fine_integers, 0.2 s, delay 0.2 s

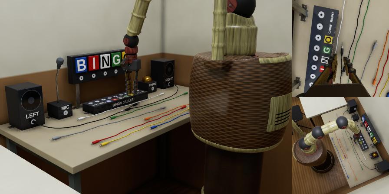R 645 51 873, 4 -4 -100, -93 -37 -2, 22. Base. Camera -696 1089 1308, 73 -62 -27, -65 -76 0
64488,5064,87337,25898,-17521,853,2242,0,0,0

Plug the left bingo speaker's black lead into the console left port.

64910,1899,85206,24656,-18344,1300,2242,0,0,1
